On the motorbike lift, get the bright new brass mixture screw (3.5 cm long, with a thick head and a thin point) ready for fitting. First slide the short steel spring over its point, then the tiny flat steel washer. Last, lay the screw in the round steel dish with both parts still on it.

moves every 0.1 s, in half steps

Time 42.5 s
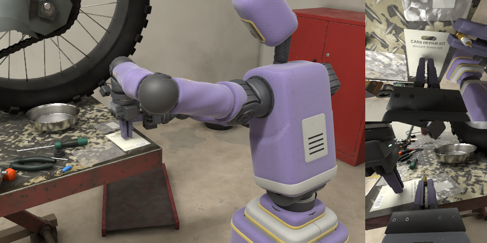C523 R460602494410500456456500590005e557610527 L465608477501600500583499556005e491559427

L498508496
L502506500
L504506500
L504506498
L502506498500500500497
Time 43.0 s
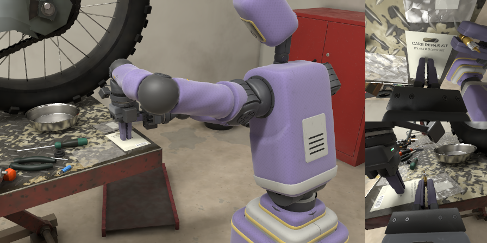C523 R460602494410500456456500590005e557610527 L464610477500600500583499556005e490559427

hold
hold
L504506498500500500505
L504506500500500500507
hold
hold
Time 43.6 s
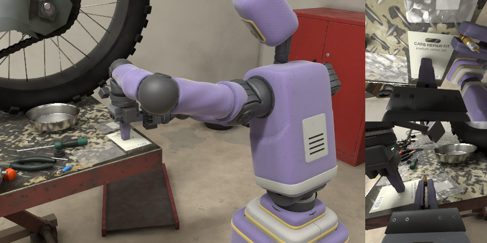C523 R460602494410500456456500590005e557610527 L464610477500600500583500556000e490559427

L502506498
L498506494
L495506492
L496506494500500498507
L500506498
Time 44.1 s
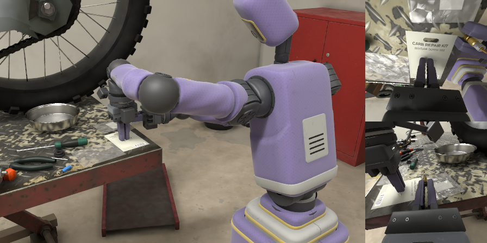C523 R460602494410500456456500590005e557610527 L463610476501600500583499556004e490559427

L506506500500500500513
L508506501
L508506501500500500506
L510506503
L510506503502500498507
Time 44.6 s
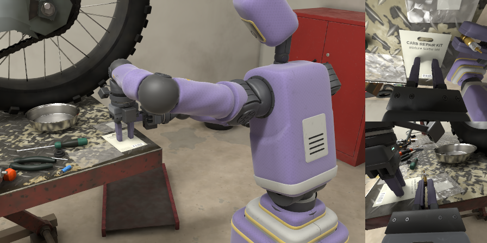C523 R460602494410500456456500590005e557610527 L464610477500600500582500557022e490559427

L510506503
L510506503500500498506
L510506505
L510506503500500500506
L510506503
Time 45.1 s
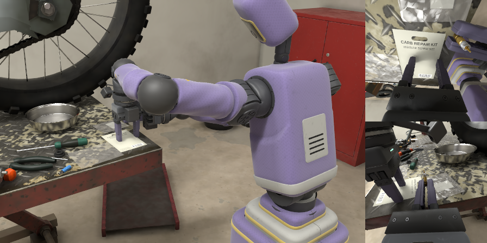C523 R460602494410500456456500590005e557610527 L466610478500600500582500557042e490559427

L508506503502500498508
L504506500
L500506496502500498508
L496506494
L495506492500500498508
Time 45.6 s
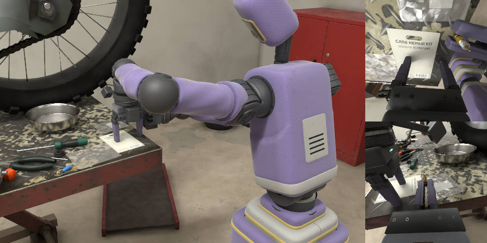C523 R460602494410500456456500590005e557610527 L465610478500600501582500557057e490559427

L495506492
L496506494
L498506496
hold
hold
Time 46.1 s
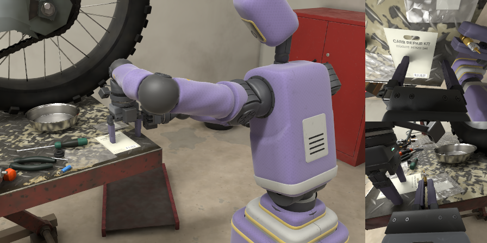C523 R460602494410500456456500590005e557610527 L464610477500600500582500557065e490559427

hold
hold
L504502498502502498500
L504498500502502498493
L508492501
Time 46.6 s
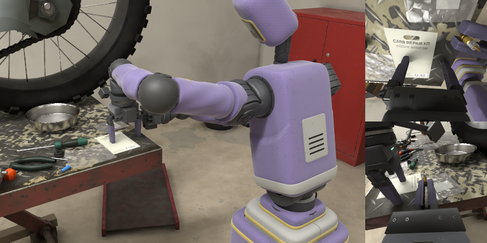C523 R460602494410500456456500590005e557610527 L464609477501600500583499556065e491559427

L512488505500502500473
L517490507
L519496509500500500476
L521498510
L521498510500500500488
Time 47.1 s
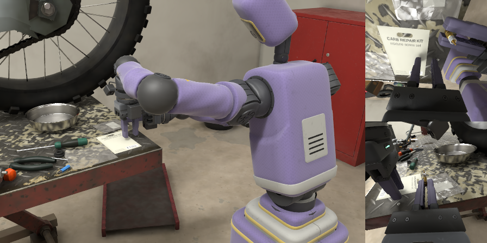C523 R460602494410500456456500590005e557610527 L467608479501600500583499555020e490560427

L519498509
L517498509
L515500507
L512500505
hold
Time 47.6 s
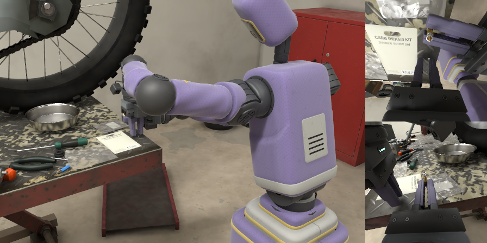C523 R460602494410500456456500590005e557610527 L471608482501600500583500555012e489561428

hold
L504498498
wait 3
R506500500 L506504502
R506506500 L508508503500498502500
R504508502 L506508502
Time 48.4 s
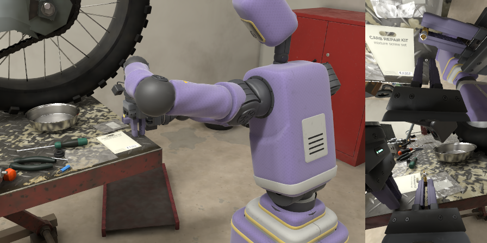C523 R460603494410500456456500590005e557610527 L472609483500600500583500556012e489561429

R506506502 L504506500
R506502500 L504506498
L504506498
L502508498
hold
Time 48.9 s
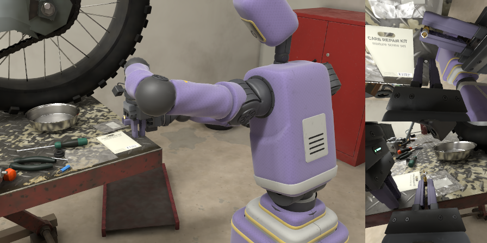C523 R460604495410500456456500590005e557610527 L472610483500600500583500556012e489561429

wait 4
R502494498
hold
hold
hold
L504508498500500500495
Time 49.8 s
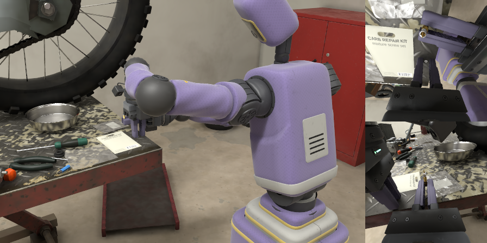C523 R460604495410500456456500590005e557610527 L472610483500600500583500556012e489561429

hold
hold
L506514498500500498497
L500508500500500500503
hold
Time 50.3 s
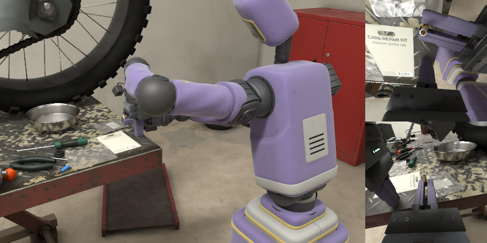C523 R460604495410500456456500590005e557610527 L472610482500600500583500556000e489561429

hold
hold
hold
hold
L500508500502500500510
L500504500
